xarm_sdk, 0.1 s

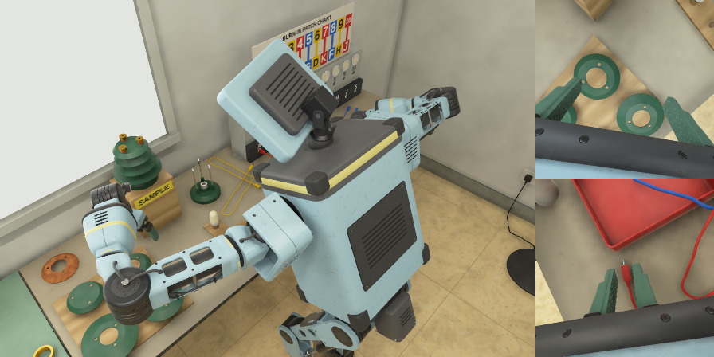R 332 -386 54, 14 48 -87, 96 -27 1, 22. L 440 434 207, 12 -20 -97, -85 -53 1, 110. Base. Camera -436 666 1163, 55 -49 -68, -68 -73 -3
right.set_servo_cartesian([332.5, -386.1, 53.8, 179.4, -30.0, 74.7])
right.set_gripper_position(168)
left.set_servo_cartesian([439.7, 434.3, 206.9, 179.4, -13.6, -57.6])
left.set_gripper_position(850)
base.move(0.0, 0.0, 0.0)

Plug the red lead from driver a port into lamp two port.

right.set_servo_cartesian([332.3, -386.5, 49.8, 179.4, -29.9, 74.7])
base.move(0.0, 0.2, 0.0)
